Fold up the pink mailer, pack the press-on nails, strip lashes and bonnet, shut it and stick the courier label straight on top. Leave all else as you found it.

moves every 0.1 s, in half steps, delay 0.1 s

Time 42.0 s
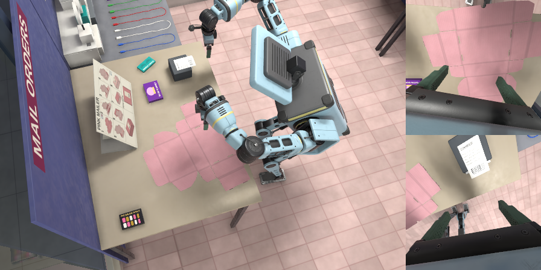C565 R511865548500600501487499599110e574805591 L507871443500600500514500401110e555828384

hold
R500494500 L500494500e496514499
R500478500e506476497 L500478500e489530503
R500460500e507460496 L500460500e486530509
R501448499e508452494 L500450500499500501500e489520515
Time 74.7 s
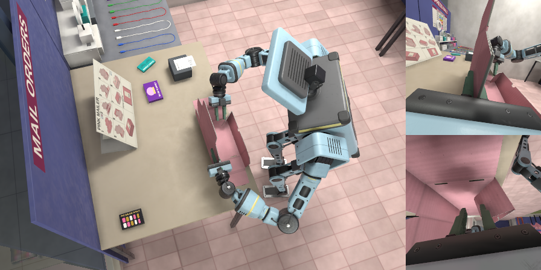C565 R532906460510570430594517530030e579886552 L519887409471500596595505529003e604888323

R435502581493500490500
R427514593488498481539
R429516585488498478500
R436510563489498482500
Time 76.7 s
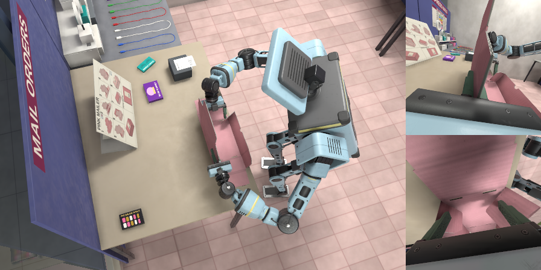C565 R525912459514588455596499529110e568878542 L519887409471500596596505529003e604888323

R505504439507498504500
R501500482501500501487
R494496527
R485490560499500499490
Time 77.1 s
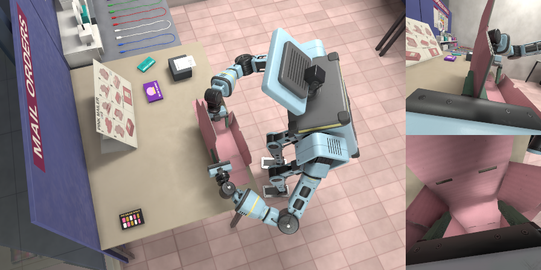C565 R526913449513591460595500530100e564878532 L519887409470500595595505530003e604888322

R476484584494500497490
R471478596489500500490
R468472604485500510481e534486581
R469468600484498523500e542486583
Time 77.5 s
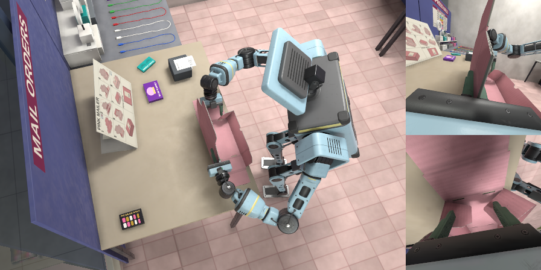C565 R520909468512588455596502529086e567877543 L519887410470500596595504530003e604888323

R481476564489498517500
R494492521496500507500
hold
hold
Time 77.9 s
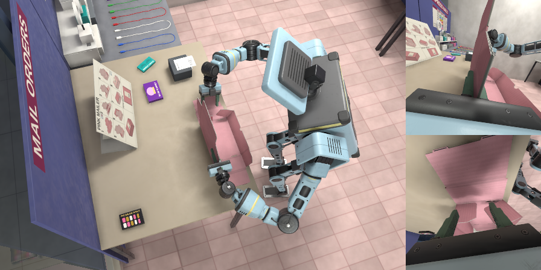C565 R517905479503586449595514530070e573875554 L519887410470500596595504530003e604888323

hold
hold
R484476567502502515475 L504496498504500501500
R468458634504504531460 L508490497509500503500
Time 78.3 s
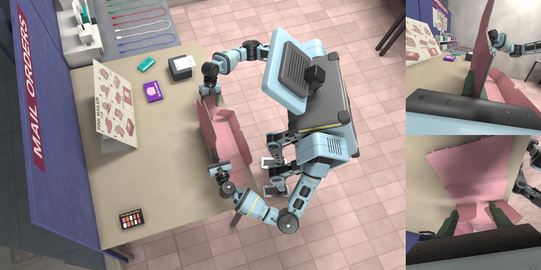C565 R517905480503586449594515530069e573875554 L519887409470500596595504530003e604888323

R463476651504504537460 L512484492513502504500
R468514626503504532460 L509484484516500507500
R476546576501504525466e552504541 L505490480514500505500
R488560533498502520500 L502494486513500504500
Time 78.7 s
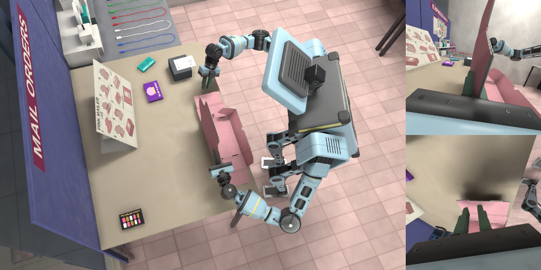C565 R509903509479585451589537527013e586871570 L521884407471490595595505530003e607891324

R501550493488494508500 L503496494
R509526470476488497500
R513504454467484491500
R518486451469484490520
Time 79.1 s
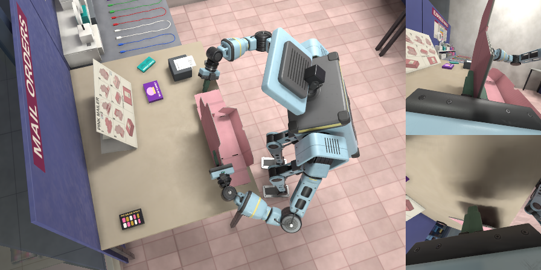C565 R510911507480577440586543527000e591875571 L521883406471486595595504530003e609893325

R532466456480490492500 L500504508494500500500
R551452460491496497540 L501508517489500500500
R572448447499500501531 L499510524486500500500
R585448432501500501540 L495512523486500498500
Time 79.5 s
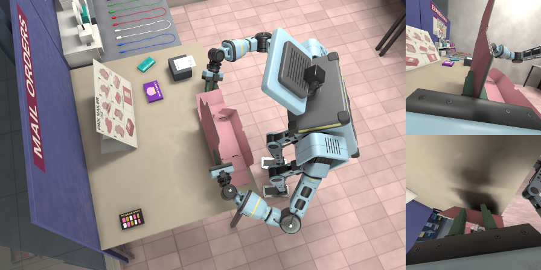C565 R518904497486570430586543526040e592877571 L521885408472493596596506529003e607891323

R589458425503500500532 L495510514491498497500
R587468428507502501540 L496510507494498500500
R575484431513506504529
R561494431516508509500
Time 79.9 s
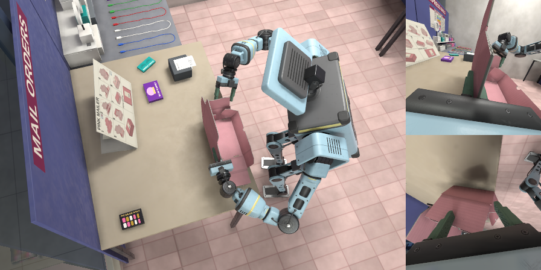C565 R537895482484573433586544526098e595875574 L521887411472500596596506528003e605889323

R542508435517510511500 L499500501500498500500
R522516441517510514500
R510524449517510514500
R501528452517510511500
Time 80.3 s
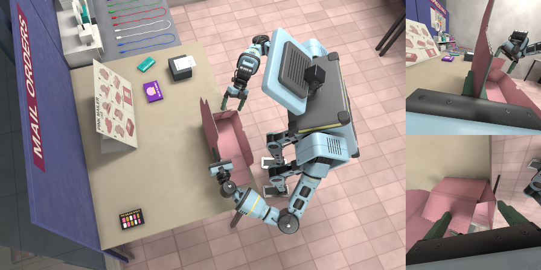C565 R545897468472578444584548526106e589879567 L521887411472500596596506528003e605889323

R477528457517510508500
R450530456514510505500e451512435
R431532457512508505500e455508439
R426542456506508505500e470514444
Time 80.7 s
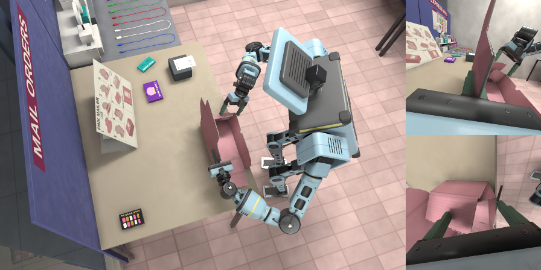C565 R541897463465585459584547527106e579881556 L520885409470499595595508530003e605888322

R503506503499500499500e507502510 L493506499501500499500
R536468528 L492492488500500503500
R522482518496498502500
hold
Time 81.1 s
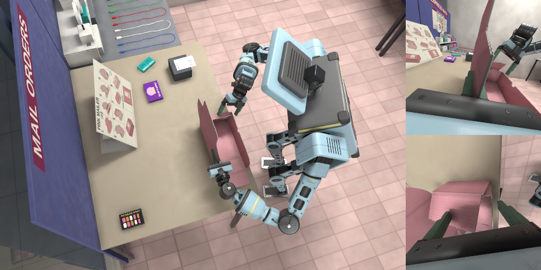C565 R540897463466586461584546528106e575879553 L520885408471500596595508529003e605888322

hold
hold
hold
R500512492497500503476 L500500500501500499500
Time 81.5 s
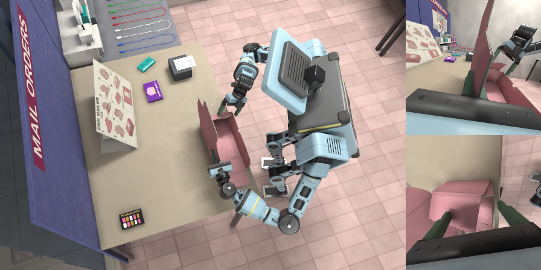C565 R539897462466585460584547528106e576880553 L519886408470500595595508530003e605888322

R499524480494500503500 L500504500501500496500
R498526476494500503500 L501504501501500496500
R495520479497500503515 L501504501501500496500
R489514482
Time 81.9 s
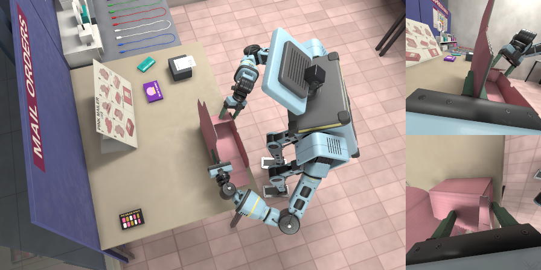C565 R539901459463583457583550526084e577883552 L519886408470500595595505530003e605888322

R484510485501502501500
R476508488504504501500 L503502503501502499500
R471504490506504500500
R477502495506502500500
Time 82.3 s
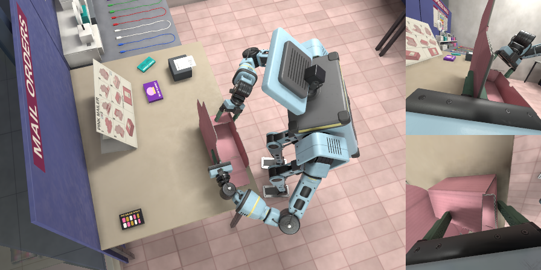C565 R535903456462583459583550525106e576884548 L519887408470500595595504530003e605888322

hold
hold
R499502499
R499504499
R501512496501502501500
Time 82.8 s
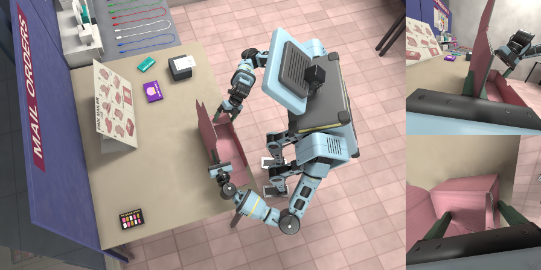C565 R533903456462584461583550526106e574884546 L519887408470500595595504530003e605888322

R504520496503502503500
R506524497504502501500
R504526498 L500500503
R503526500
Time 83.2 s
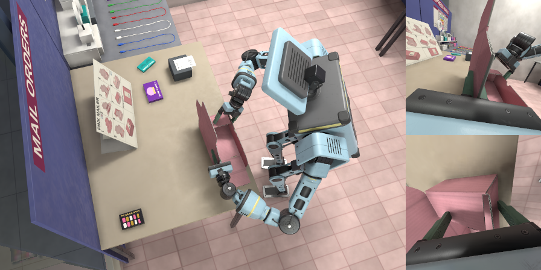C565 R534907455460584464582550526106e575885545 L520887408470499595595504530003e605888322

R503526506501496499504
R506518517510480495500e501484520
R510512531520462496500e491464530
R504502539527440500500
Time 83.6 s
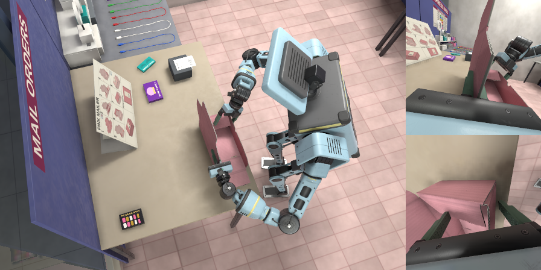C565 R535910457464586464579549536110e576885547 L520887409470499596595503530003e605888322

R496500543533422506495
R477494536530414517500
R464494524526416527475 L500500497
R454492506524418533500
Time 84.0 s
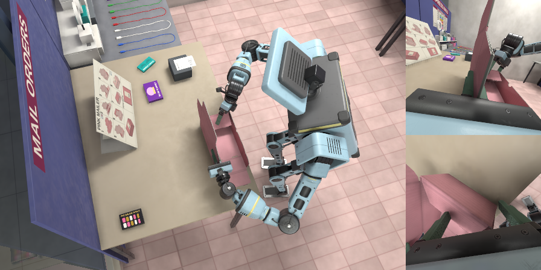C565 R532910465475591466540542582110e573875554 L520887409471499596596503529003e605888322

R453488489522424535460e474464490
R457486476521432539460e474470484
R465486473517446538470e481480485
R481492482511470524500
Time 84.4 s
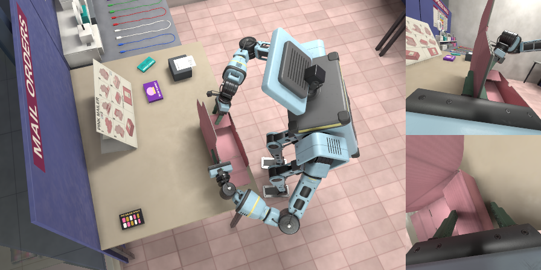C565 R523908462469589465481530593069e568868552 L519887408470499595595503530003e605888322

hold
hold
R500502500500500500500
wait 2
R494514500512500508495
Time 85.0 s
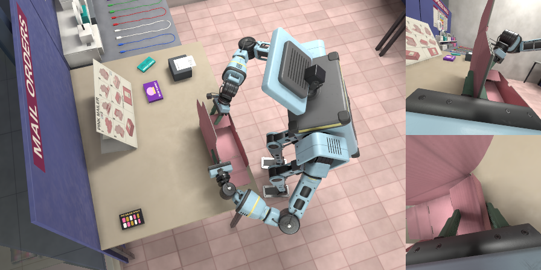C565 R522907460466587465471526592061e567867551 L519887408470499596595503530003e605888322

R490524499525498515486
R490526499536500514500
R494524503543502516500
R499522504544500514500
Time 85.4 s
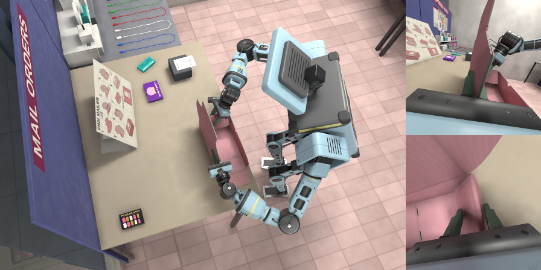C565 R520910460460589478469509595047e564867546 L520887408470499595595503530003e605888322

R497520509543500513493
R496514516529502508500
R496508519
R498504517
